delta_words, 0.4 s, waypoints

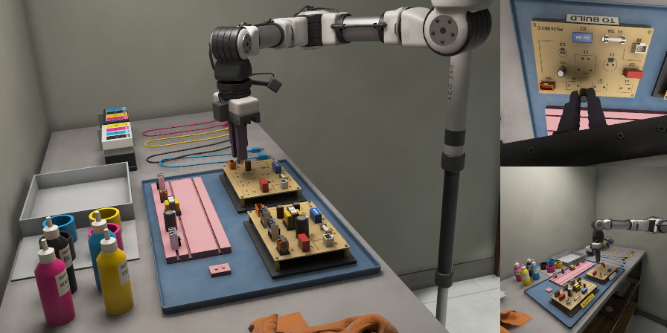R -50 399 1135, 0 100 0, 49 0 -87, 12. Base. Camera 490, -3 36 93, 100 7 0

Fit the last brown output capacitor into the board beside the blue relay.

R right 37 down 4 away 41 ccw 51 close 3 B500500500
